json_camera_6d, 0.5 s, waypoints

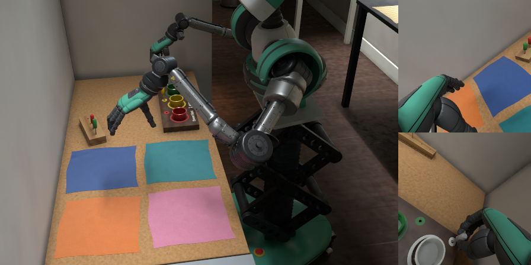R -170 -292 2007, 2 83 56, -99 10 -11, 4, tips 15 37 124, 25 58 125, 6 54 125, -10 43 56, -22 42 51. L -196 -20 1351, 2 83 56, 99 -9 11, 96, tips 15 12 123, 21 -106 124, 4 -106 125, -12 -107 122, -28 -104 102. Base. Camera 1763, -1 -83 -56
{"right": {"position": [-0.170, -0.292, 2.007], "rotation": [0.149, 0.552, -0.821, -0.989, 0.097, -0.114], "gripper": 0.004, "thumb": [0.015, 0.037, 0.124], "index": [0.025, 0.058, 0.125], "middle": [0.006, 0.054, 0.125], "ring": [-0.010, 0.043, 0.056], "little": [-0.022, 0.042, 0.051]}, "left": {"position": [-0.196, -0.020, 1.351], "rotation": [-0.144, -0.553, 0.821, 0.989, -0.093, 0.111], "gripper": 0.096, "thumb": [0.015, 0.012, 0.123], "index": [0.021, -0.106, 0.124], "middle": [0.004, -0.106, 0.125], "ring": [-0.012, -0.107, 0.122], "little": [-0.028, -0.104, 0.102]}, "base": [0.000, 0.000, 0.000]}

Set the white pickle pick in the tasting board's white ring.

{"right": {"position": [-0.170, -0.289, 2.009], "rotation": [0.151, 0.549, -0.822, -0.988, 0.099, -0.115], "gripper": 0.000, "thumb": [0.015, 0.047, 0.121], "index": [0.023, 0.050, 0.122], "middle": [0.006, 0.050, 0.123], "ring": [-0.010, 0.043, 0.056], "little": [-0.022, 0.042, 0.051]}, "left": {"position": [-0.196, -0.020, 1.351], "rotation": [-0.144, -0.553, 0.821, 0.989, -0.093, 0.111], "gripper": 0.096, "thumb": [0.015, 0.012, 0.123], "index": [0.021, -0.106, 0.124], "middle": [0.004, -0.106, 0.125], "ring": [-0.012, -0.107, 0.122], "little": [-0.028, -0.104, 0.102]}, "base": [0.000, 0.000, 0.000]}
